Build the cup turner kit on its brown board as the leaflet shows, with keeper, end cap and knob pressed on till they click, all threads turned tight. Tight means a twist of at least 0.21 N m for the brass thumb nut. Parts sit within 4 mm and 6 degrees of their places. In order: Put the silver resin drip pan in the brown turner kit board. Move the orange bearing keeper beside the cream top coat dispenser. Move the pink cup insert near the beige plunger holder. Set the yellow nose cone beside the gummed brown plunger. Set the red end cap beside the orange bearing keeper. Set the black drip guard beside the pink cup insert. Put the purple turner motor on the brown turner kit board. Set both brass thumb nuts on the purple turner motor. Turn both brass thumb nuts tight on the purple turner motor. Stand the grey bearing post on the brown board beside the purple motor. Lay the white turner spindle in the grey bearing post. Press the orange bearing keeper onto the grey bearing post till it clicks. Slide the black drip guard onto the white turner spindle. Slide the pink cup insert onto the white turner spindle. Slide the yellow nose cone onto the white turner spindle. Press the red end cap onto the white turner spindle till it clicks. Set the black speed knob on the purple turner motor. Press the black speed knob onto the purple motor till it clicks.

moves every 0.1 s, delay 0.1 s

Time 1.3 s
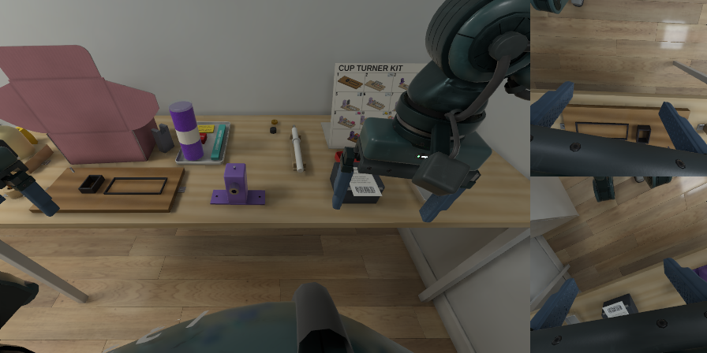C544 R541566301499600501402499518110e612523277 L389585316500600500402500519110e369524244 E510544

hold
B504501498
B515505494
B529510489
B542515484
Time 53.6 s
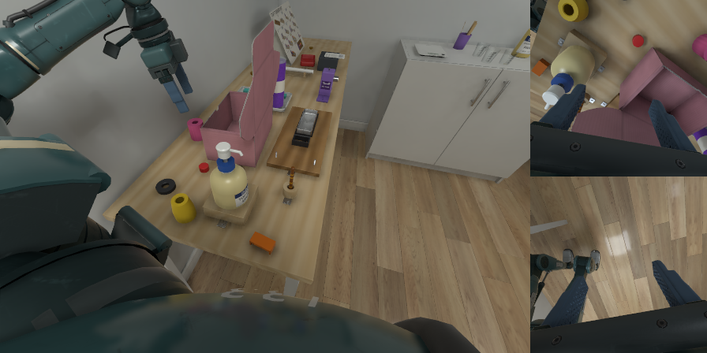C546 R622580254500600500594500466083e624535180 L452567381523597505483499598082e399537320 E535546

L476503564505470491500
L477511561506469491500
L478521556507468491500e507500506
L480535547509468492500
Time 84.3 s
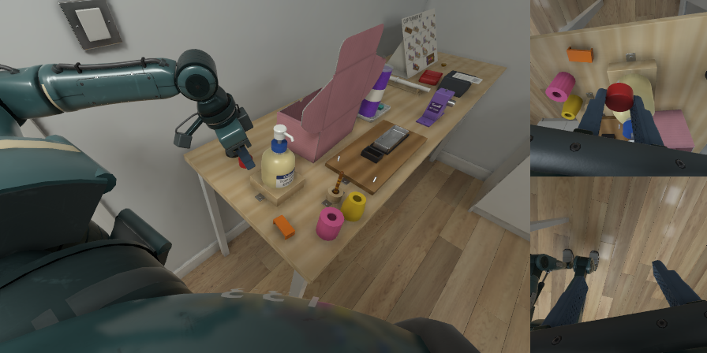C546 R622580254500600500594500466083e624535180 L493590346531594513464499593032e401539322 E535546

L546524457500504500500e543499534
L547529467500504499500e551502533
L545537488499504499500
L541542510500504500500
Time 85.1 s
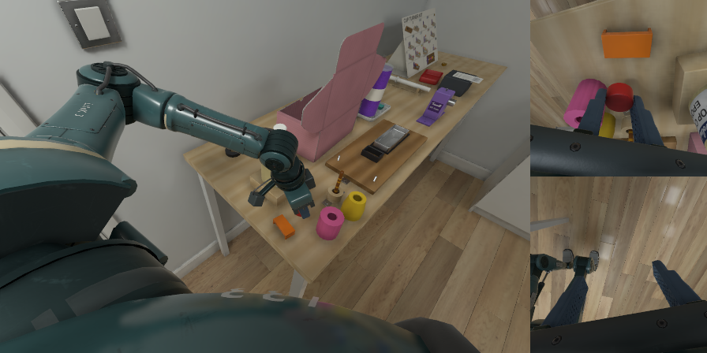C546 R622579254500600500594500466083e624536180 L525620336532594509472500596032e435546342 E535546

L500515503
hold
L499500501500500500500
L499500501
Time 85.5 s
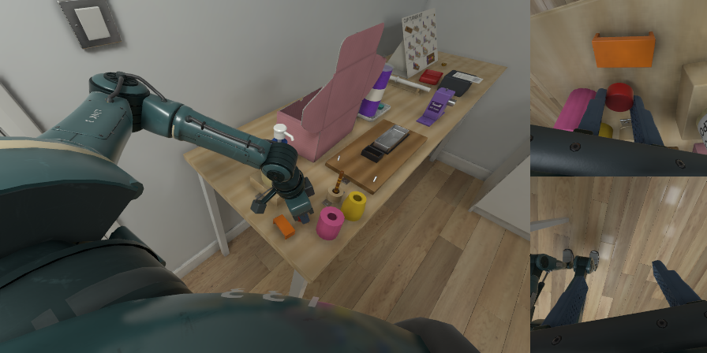C546 R622579254500600500594500466083e624536180 L525626337532594510472499596032e437550342 E535546

L499501501
L500509501
L500516500
L500516499e504505500
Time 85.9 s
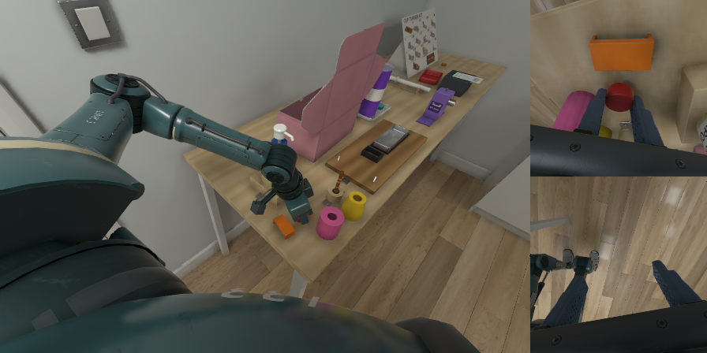C546 R622579254500600500594500466083e624536180 L525628338532594510472500596032e438550342 E535546

L500511500e503503500
L500506500e502502500
L500502500e501501500
Le500500500
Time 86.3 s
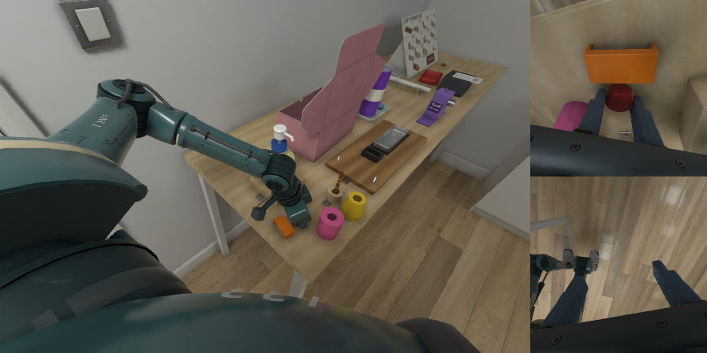C546 R622580254500600500594500466083e624536180 L525633337532594510472499596031e439553342 E535546

hold
L500501500500501500519
hold
hold
hold
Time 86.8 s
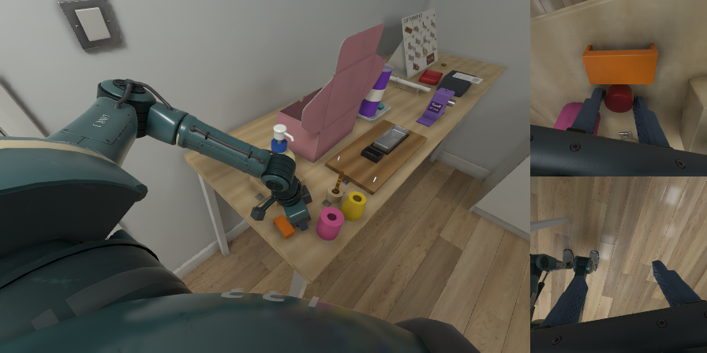C546 R622580254500600500594500466083e624536180 L525633337532594510473499596049e439553342 E535546

hold
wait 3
L499484499500499500500
L496467497500497500500
L488454491499492501500
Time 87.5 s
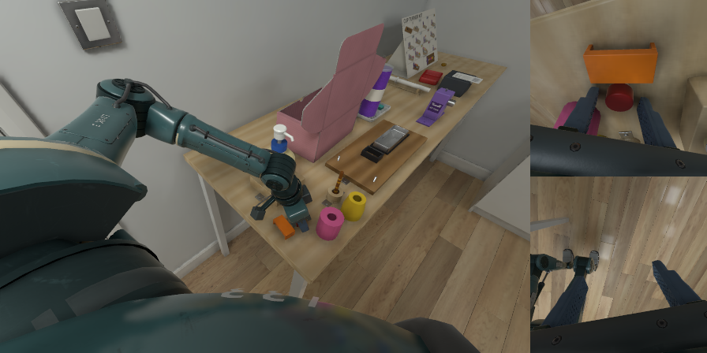C546 R622580254500600500594500466083e624536180 L525628337532594510472499596050e437550342 E535546

L478448486499488502531e477475496
L470445491499485502500
L464448501499483502500
L459455516498483502500
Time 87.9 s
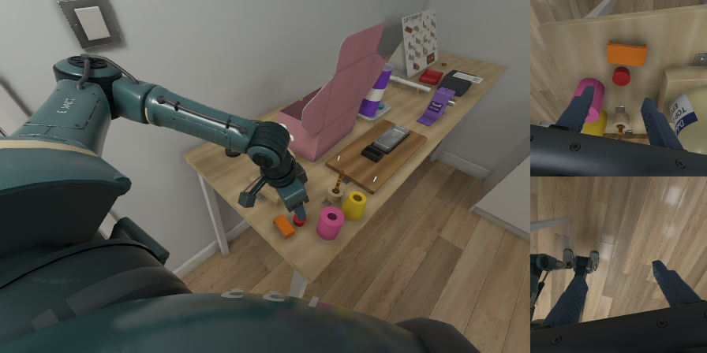C546 R622579254500600500594500466083e624536180 L516608333529595514457500590066e428542340 E535546

L455463529498483503500
L453470538498483503500
L454476544498484502500
L456486549498484502500
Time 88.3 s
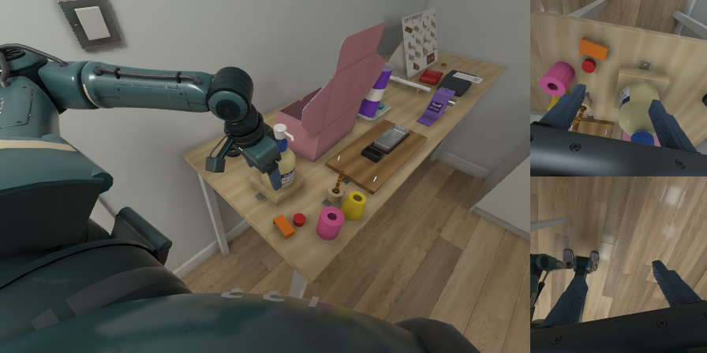C546 R622579254500600500594500466083e624536180 L498591344522596518436500577081e411537330 E535546

L460496553499483502500
L467507556499483502500
L473517557499484502500
L477525558499484502500e512500510
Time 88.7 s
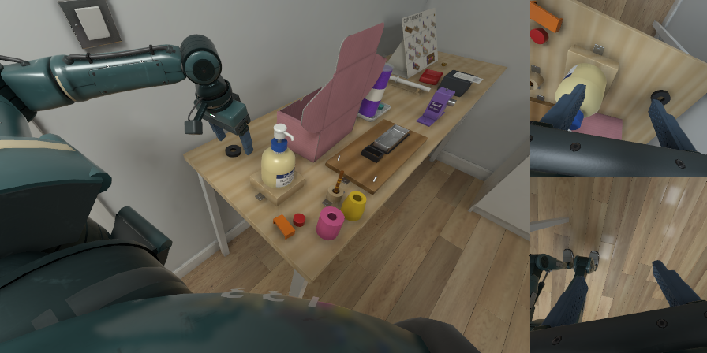C546 R622579254500600500594500466083e624536180 L481589366515597520419501559081e404538325 E535546

L481529558499485501500e518500514
L483532558499485501500e523502519
L486533556499485501500e529504522
L493535551499486501500
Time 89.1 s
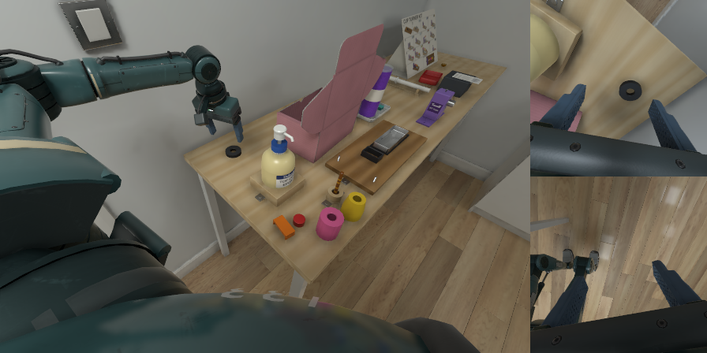C546 R622580254500600500594500466083e624536180 L472601391509598520408501539081e411539331 E535546

L500535542500489501500
L503532526500494501500
L502526512
L502515504
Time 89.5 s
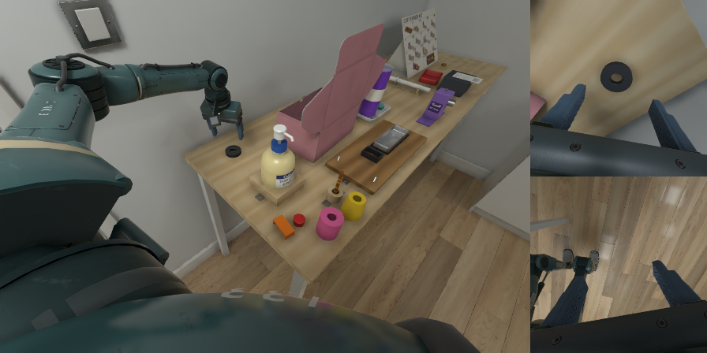C546 R622580254500600500594500466083e624536180 L470616409505598518403500523081e426544339 E535546

hold
L501501500
hold
hold
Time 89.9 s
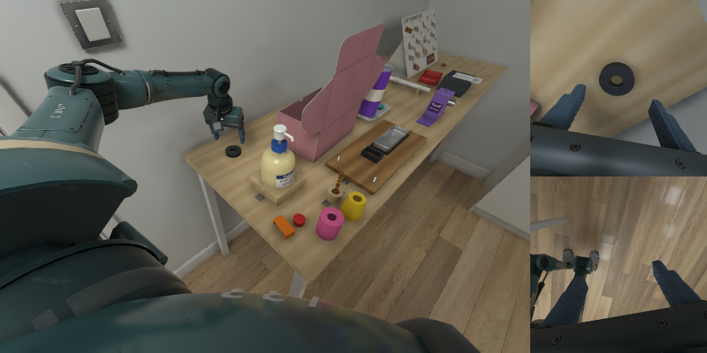C546 R622580254500600500594500466083e624536180 L470618409505598519403500524081e427545339 E535546

hold
L502511502
L504522503
L505528504
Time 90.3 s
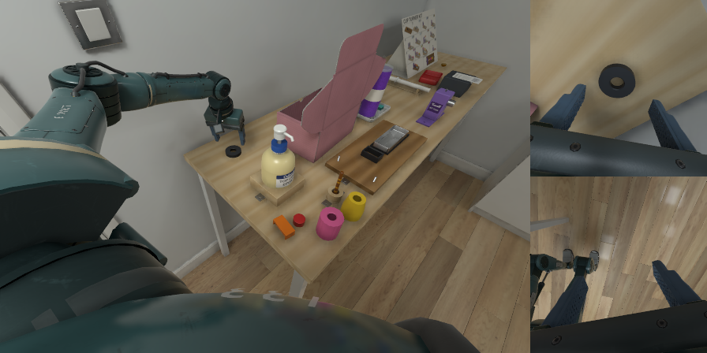C546 R622580254500600500594500466083e624536180 L471622410505598519403500524081e427546340 E535546

L503527505
L502521504
L501513503
L500506501
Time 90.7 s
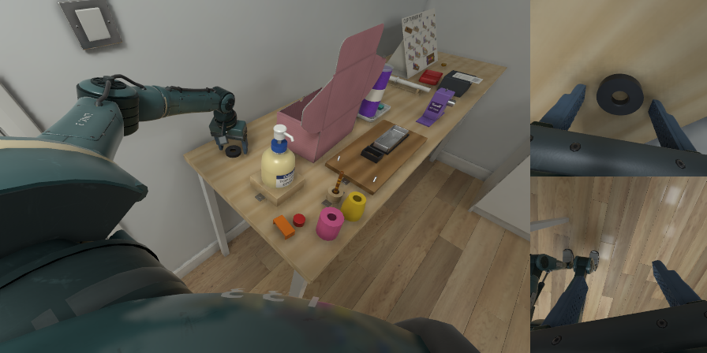C546 R622580254500600500594500466083e624536180 L472632411505598519403500524081e433551341 E535546

hold
hold
hold
L500500500500499500460
L500500500500499500460
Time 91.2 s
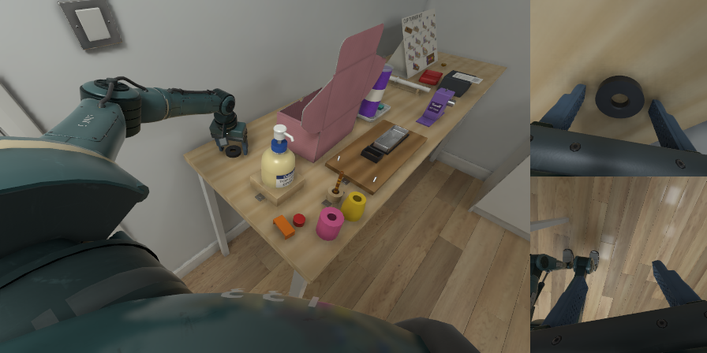C546 R622580254500600500594500466083e624536180 L472633411505598519403500523081e434552341 E535546

L500500500500500500460
L500500500500500500460
L500500500500500500460
L500500500500500500490
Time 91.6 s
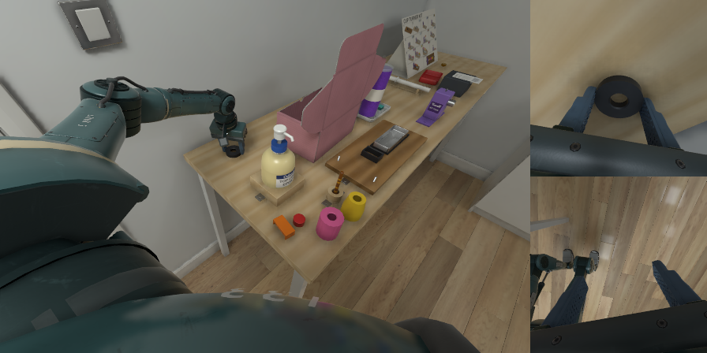C546 R622580254500600500594500466083e624536180 L472633412505598519403500523056e434552341 E535546

L500500500500500500490
L500500500500500500490
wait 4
L500486500
L500470498500502500500e489483499
L500455491500508500500e479477495
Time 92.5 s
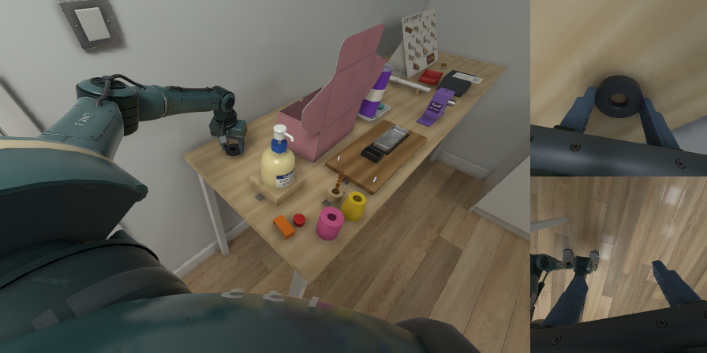C546 R622580254500600500594500466083e624536179 L472629411505598519403500523056e433551341 E535546

L499448482500514500500e471477491
L500446473500518500500
L502448466499520500500
L506456458499521500500
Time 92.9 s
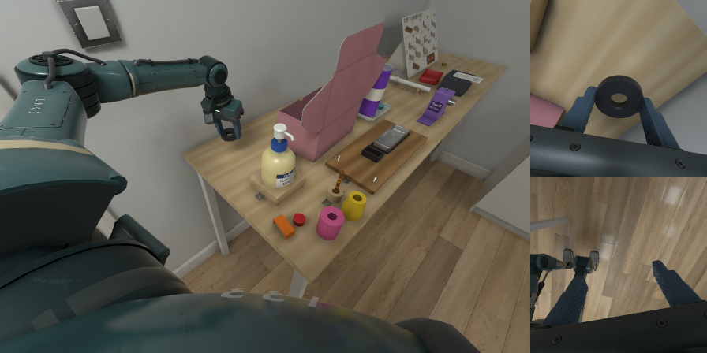C546 R622579254500600500594500466083e624536180 L472607402509598519410500544056e421541337 E535546

L510466450499521500500
L513475444499521500500
L514482441499520500500
L516488439499520500500
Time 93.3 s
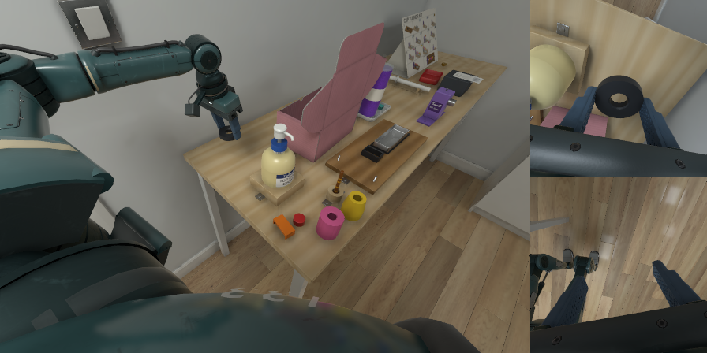C546 R622579254500600500594500466083e624536180 L477593381514598515428500569056e409538329 E535546

L518493439499521500500
L520501441499521500500
L522510442499521500500
L525519445499521500500e507500505
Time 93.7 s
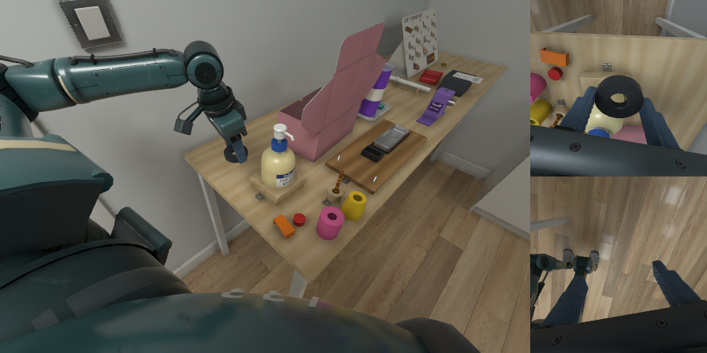C546 R622579254500600500594500466083e624536180 L484591355517598510452499588056e404538325 E535546

L528526447499521500500e515500512
L530530451499520500500e524502519
L533530454499520500500e533505524
L538526459499520500500e542506527
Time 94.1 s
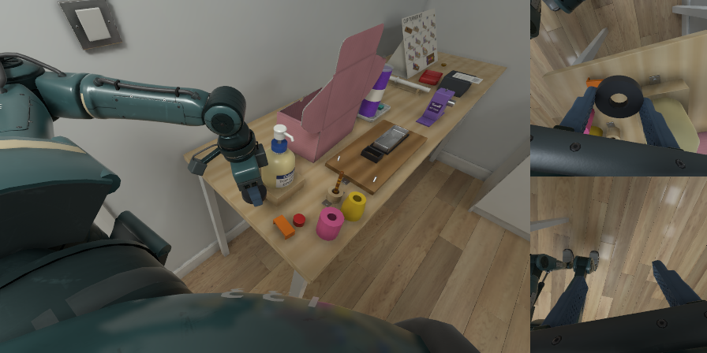C546 R622580254500600500594500466083e624536180 L496603333519598504480500598056e410539330 E535546

L543523461500520500500e554510528
L548519464500520499500e562511525
L549518469500518499500e563509520
L541524476500515500500
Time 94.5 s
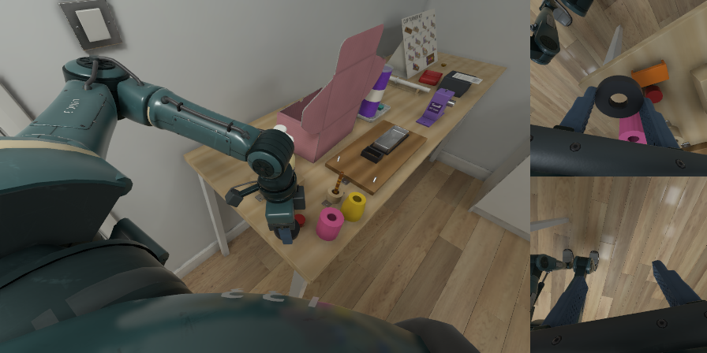C546 R622580254500600500594500466083e624536180 L516613317519598498510500599056e433543342 E535546

L531530482500511500500
L516529491500506499500
L505523497
L500513500
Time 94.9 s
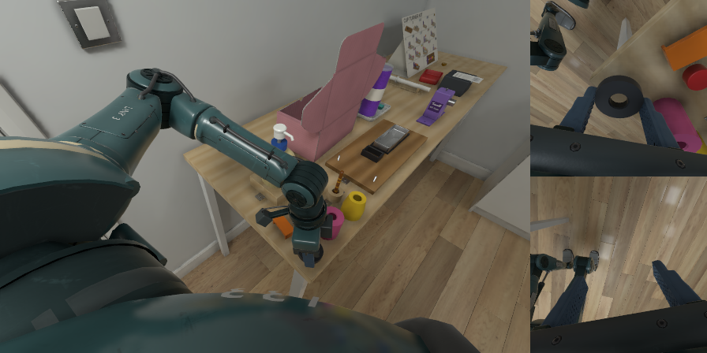C546 R622579254500600500594500466083e624536180 L527625310519598495524500597056e452550345 E535546

hold
L500500501
hold
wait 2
L500508500
